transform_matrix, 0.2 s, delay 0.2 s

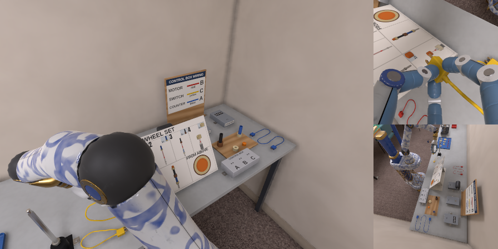R 447 85 1013, -4 -64 -77, 7 76 -64, 11, tips 0 -4 144, 17 8 145, -16 7 146. Base. Head -33 35. Camera 14 102 1527, 69 -45 -57, -55 -83 0
matrix: -0.996 0.072 -0.045 0.447 0.084 0.764 -0.639 0.085 -0.012 -0.641 -0.768 1.013; gripper: 0.011; thumb: 0.000 -0.004 0.144; index: 0.017 0.008 0.145; middle: -0.016 0.007 0.146
base: 0.000 0.000 0.000
head: -0.584 0.604

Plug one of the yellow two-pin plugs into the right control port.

matrix: -0.996 0.071 -0.055 0.426 0.090 0.763 -0.640 0.080 -0.004 -0.643 -0.766 1.022; gripper: 0.000; thumb: 0.000 -0.001 0.142; index: -0.010 0.000 0.129; middle: 0.011 0.000 0.129
